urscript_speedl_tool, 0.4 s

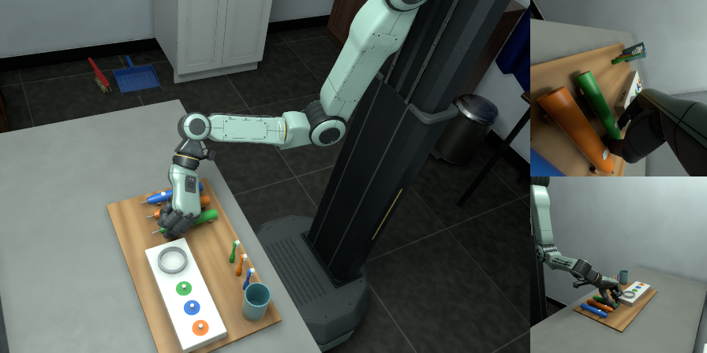R -105 966 663, -51 82 -26, 46 0 -89, 6, tips 20 37 148, 21 73 150, 8 52 86, -14 48 76. Camera 1836, 11 74 66, 99 -15 0

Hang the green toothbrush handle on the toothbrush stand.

speedl(in_tool([-0.006, 0.000, -0.012, 0.00, 0.00, 0.00]), a=5)
rq_move(255)
set_thumb([0.000, -0.010, 0.002])
set_index([0.000, 0.009, 0.003])
set_middle([0.000, 0.002, -0.015])
set_ring([0.000, 0.003, -0.012])
